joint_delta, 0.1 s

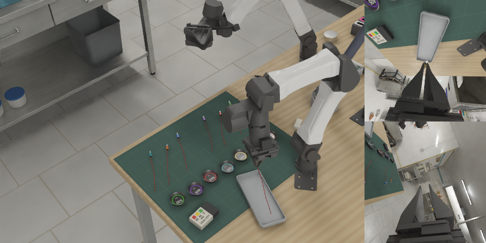R joints 18 27 113 -65 27 110, 438 0 234, 15 98 12, 9 -13 99, 18. L joints -34 -19 115 79 111 83, 214 430 139, -14 34 -93, -89 -46 -4, 7. Camera 174 1336 1187, 19 -69 -69, -98 -20 -7

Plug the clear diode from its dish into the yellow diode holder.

R497499502498498501500 L542513544480520557497
